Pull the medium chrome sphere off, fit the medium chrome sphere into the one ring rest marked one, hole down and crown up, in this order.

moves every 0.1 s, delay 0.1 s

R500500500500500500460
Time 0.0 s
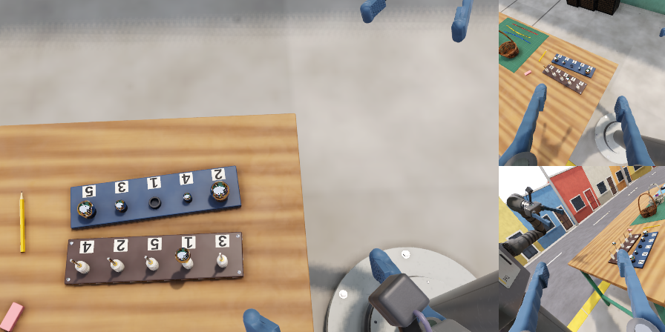C569 R557656365446507416424538552124e643707384 L517632269461575554589515543124e531631166

R491502495502497501460
R476504488506493502460
R460507480510489503460
R450509475513486503460
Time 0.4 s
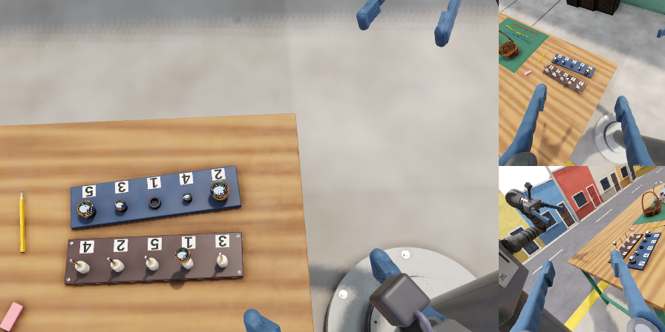C569 R549657362452511413419534549084e637705390 L517632269461575554589515543124e531630166

R445511472515485504468e442477536
R442512471516485504500e435474532
R442513470516485504500e432471525
R442514469516484504500e430468519
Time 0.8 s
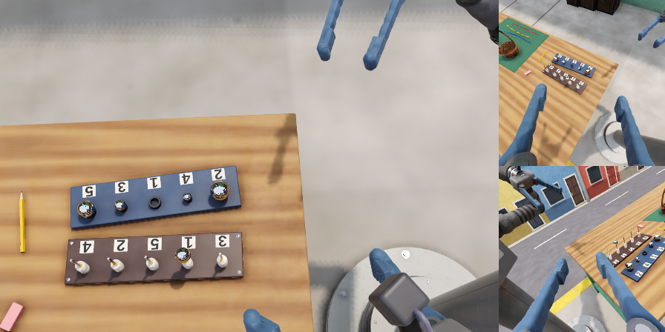C569 R529662352469525408409522536052e615696402 L517632269461575554589515543124e531630166

R443515469516484505500e429467511
R443515469516485505500e428466503
R444516468515485505500e429465495
R444517467515485505500e429463487
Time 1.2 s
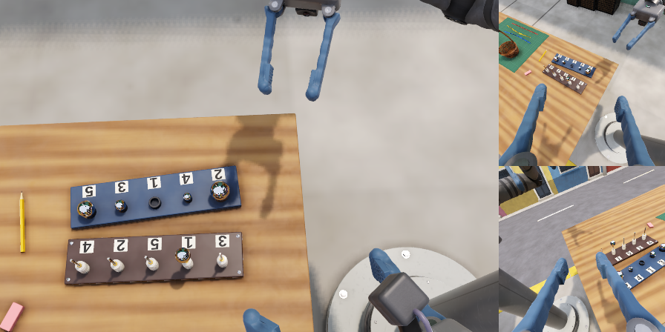C569 R509667340487541410403512520052e589683404 L517632269461575554589515543124e531630166

R445519467516485505500e431461481
R446520466516485505500e433459474
R449522464516484505500e436458467
R450525463516484505500e439458459
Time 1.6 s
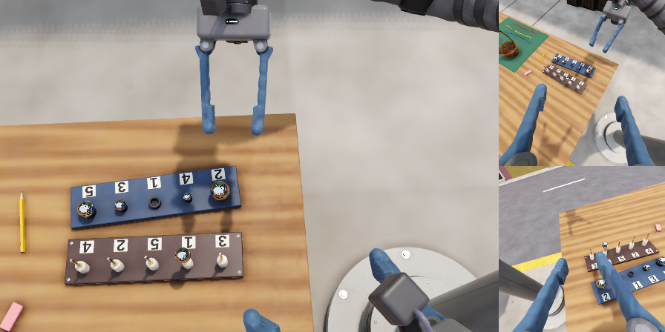C569 R492673330500555417400505504052e571673399 L517632269461575554589515543124e531630166

R455529461516484505500
R460533459516484505500
R470536460516485505500
R481537463514487505500
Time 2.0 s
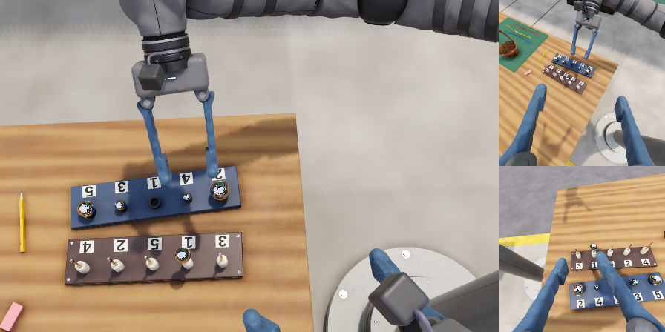C569 R476686315514571431402501481052e546655378 L517632269461575554589515543124e531630166

R492529473511491504500
R497517485
hold
hold
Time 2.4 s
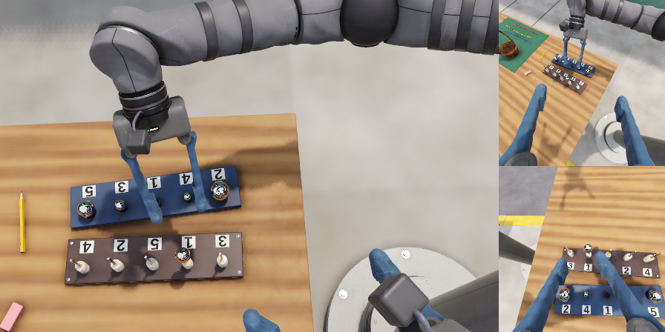C569 R473693308517578440404501473052e542653370 L517632269461575554589515543124e531630166

hold
R500502499
R499509493
R499518485
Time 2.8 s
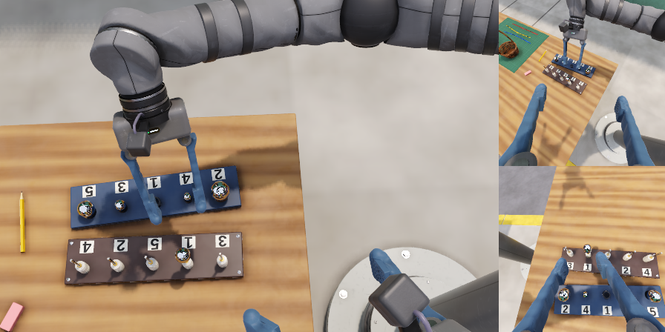C569 R473694308517578440404500473052e542653370 L517632269461575554589515543124e531631166

R499527477
R499531474
R500531474
R501528478
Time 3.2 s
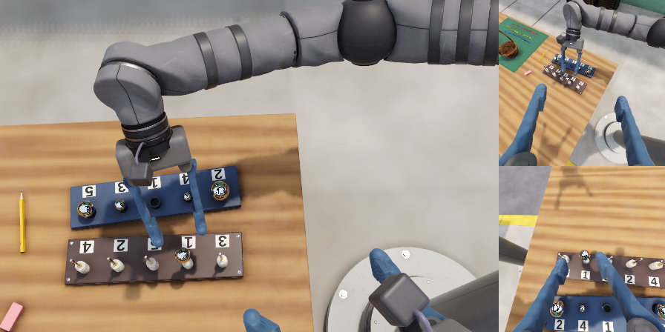C569 R473703300517578440404501473052e542656364 L517632269461575554589515543124e531631166

R502522483
R502516487
R501509493
hold
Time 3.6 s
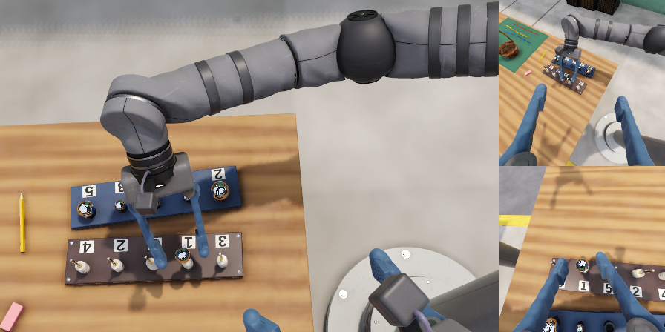C569 R474711294517578440404500473052e542661359 L517632269461575554589515543124e531631166

hold
hold
R500499500500500500460
R500499500500499500460
R500500500500499500460e501503497
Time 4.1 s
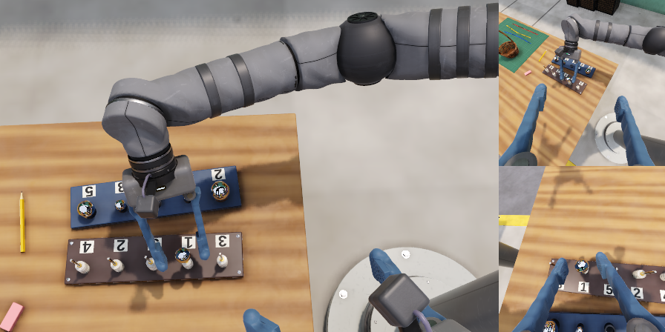C569 R474711294517578440404500473043e542661359 L517632269461575554589515543124e531631166

R500500499500500500460
R500500499500500500476
R500500499500500500500
hold
R500497500
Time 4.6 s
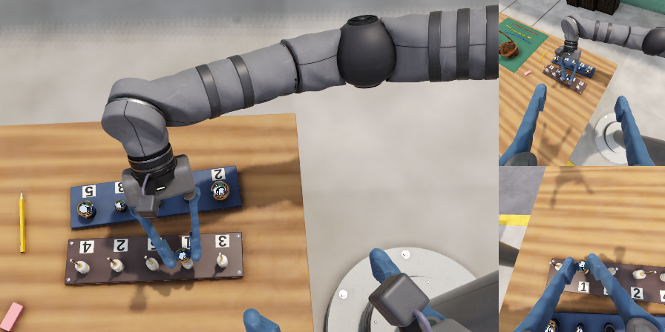C569 R474711294517578440404500473024e542662358 L517632269461575554589515543124e531631166

R500492500
R500484500
R499478501
R496476510500502500500
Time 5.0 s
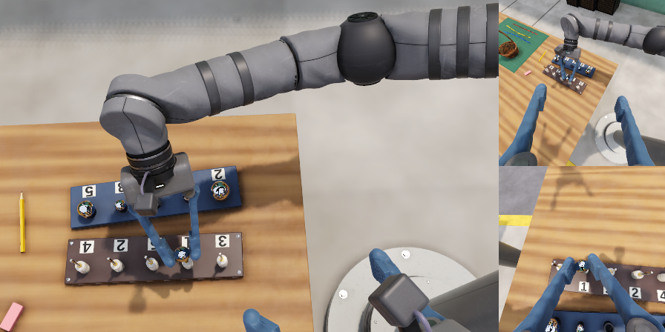C569 R474706294517578440404500473024e542660359 L517632269461575554589515543124e531631166

R491480522500505500500
R485488537499510500500
R481498547499513500500
R478509553500516500500
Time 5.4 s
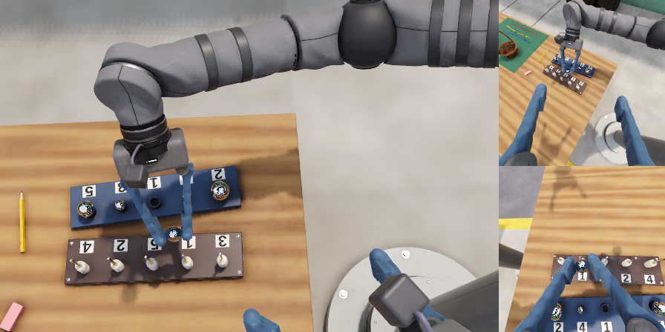C569 R469701305511578438402500482024e542657366 L517632269461575554589515543124e531631166

R478515554500517500500
R478520551500517500500
R479524549500517500500
R482525542501514500500
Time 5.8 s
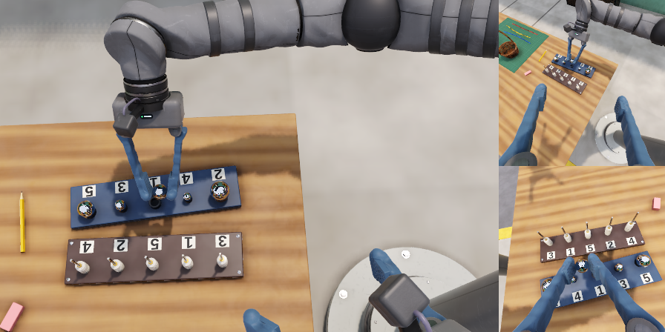C569 R461708323498577437400500503024e545659373 L517632269461575554589515543124e531631166

R487524533501510500500
R492515519
hold
hold
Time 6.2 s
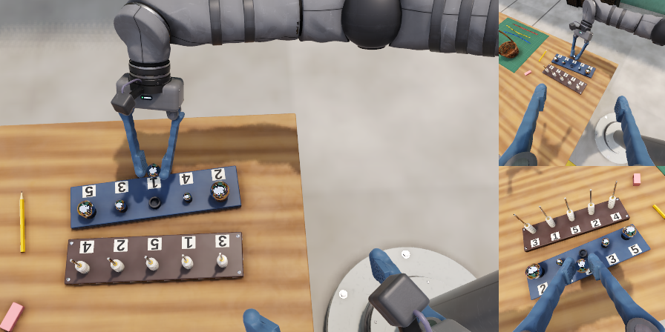C569 R458714332493578437401501512024e546660373 L517632269461575554589515543124e531631166

R500500501
R500500501
R500501499
R499503489
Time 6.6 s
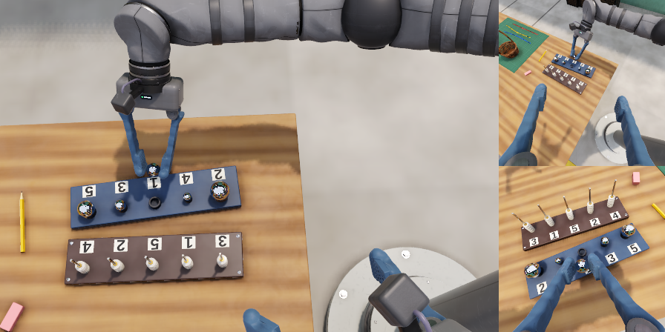C569 R458714332493578438401500512024e546660373 L517632269461575554589515543124e531631166

R497507479e499509487
R497514473
R497519474500501500500
R498521482
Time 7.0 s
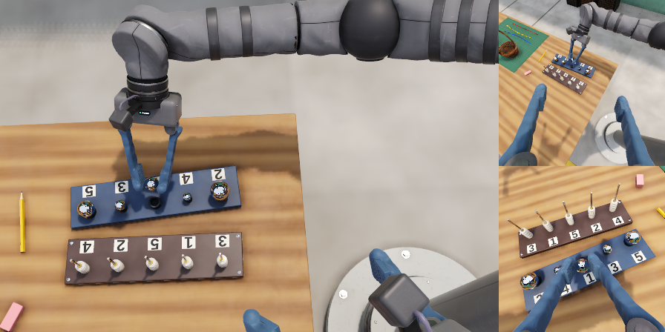C569 R457717325493578438401500511024e545662369 L517632269461575554589515543124e531631166

R498519490
R499515496
R500512498
R500507499
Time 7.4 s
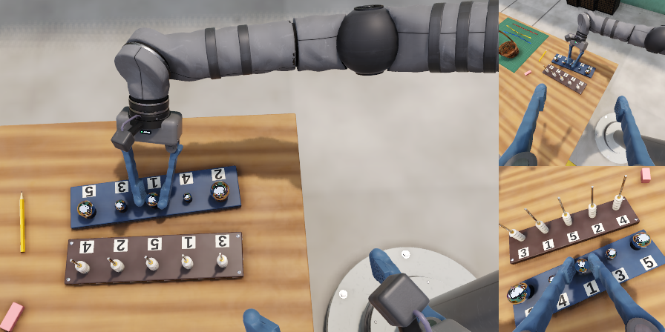C569 R457724321493578438401500512024e544664365 L517632269461575554589515543124e531630166

hold
hold
hold
R500503500500500500518
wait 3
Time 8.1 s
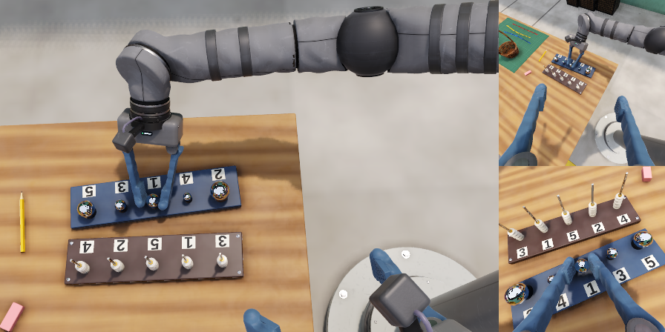C569 R457725321492578438401500512026e544664364 L517632269461575554589515543124e531631166

hold
R500499500
R500494503
R501486509
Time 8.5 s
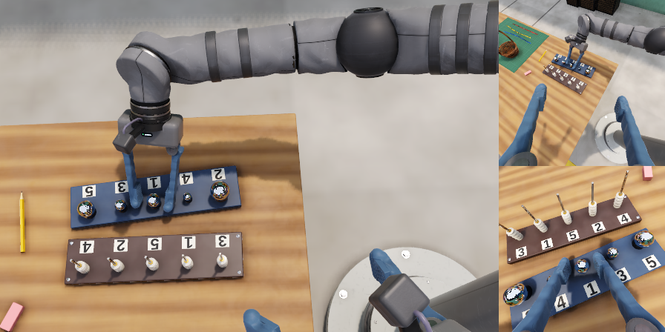C569 R457725321492578438401500512042e544664364 L517632269461575554589515543124e531631166

R502474516
R503463522
R503455527
R503451529
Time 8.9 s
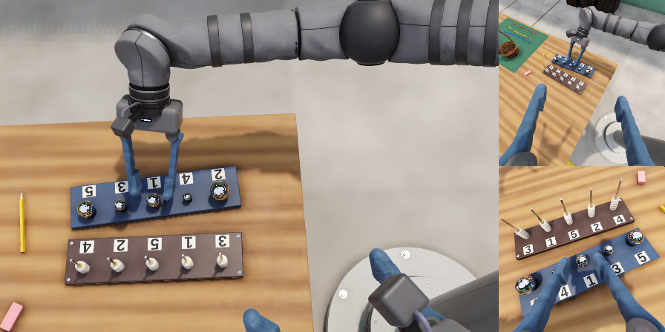C569 R457715327492578438401500513042e546661372 L517632269461575554589515543124e531631166

R504453528
R503457525
R503468518
R501482510
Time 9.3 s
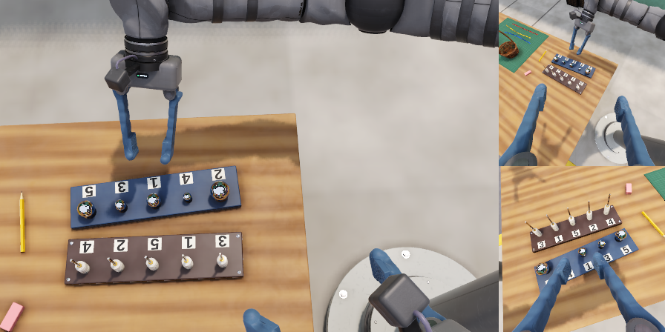C569 R458699337492578438401500513042e547654380 L517632269461575554589515543124e531631166

hold
hold
hold
hold
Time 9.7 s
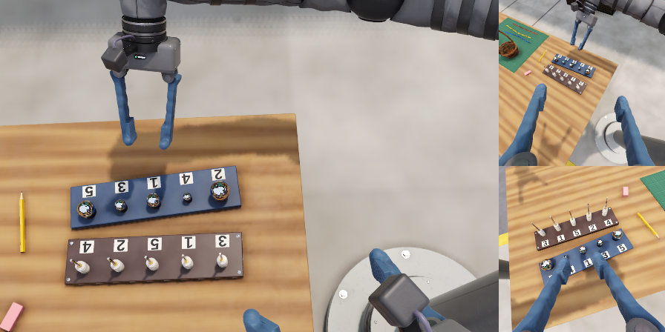C569 R459696338492578438401500513042e547653381 L517632269461575554589515543124e531631166

hold
hold
hold
hold
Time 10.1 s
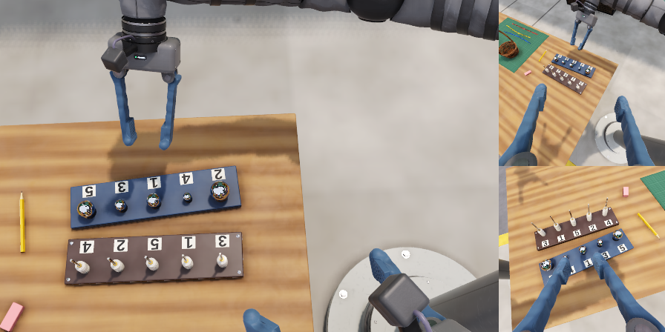C569 R459696338492578438401500512042e547653381 L517632269461575554589515543124e531631166

hold
hold
hold
hold
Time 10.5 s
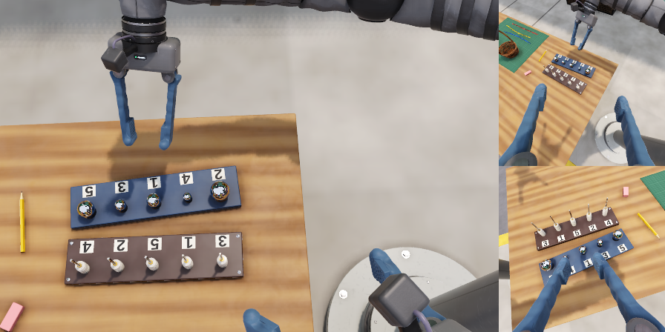C569 R459696338492578438401500512042e547653380 L517632269461575554589515543124e531631166

done
